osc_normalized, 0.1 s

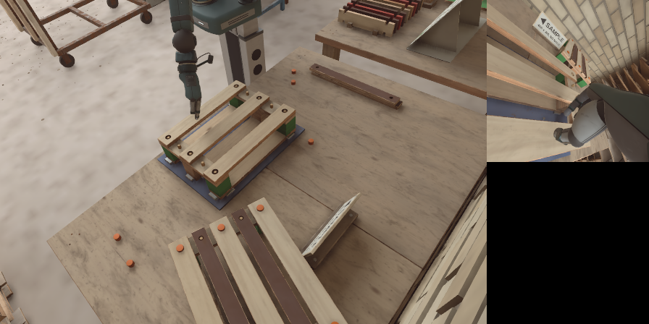R 448 518 1000, 20 -2 -98, 41 91 6, 17, tips 15 23 124, 15 68 125, 7 44 74. Base. Camera 740 1346 1738, -30 -56 -77, -80 59 -12

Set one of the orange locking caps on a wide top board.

[0.038, 0.022, 0.012, 0.014, 0.067, -0.085, 0.58, 0.000, 0.000, 0.000, 0.000, 0.000, 0.000, 0.000, 0.000, 0.000, 0.000, 0.000, 0.000]
